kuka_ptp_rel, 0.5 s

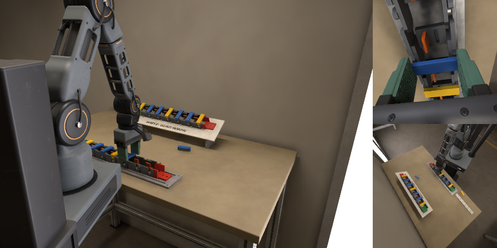R joints 14 21 140 -1 20 -82, 343 -71 57, 0 -1 -100, -93 36 0, 55. Torso joints 566. Base. Camera -518 -398 489, 94 13 -33, 15 -99 3

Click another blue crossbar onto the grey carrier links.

PTP_REL {A1 -0.04, A2 1.33, A3 -0.18, A4 -0.04, A5 -1.35, A6 0.06}
GRIP(45.1)
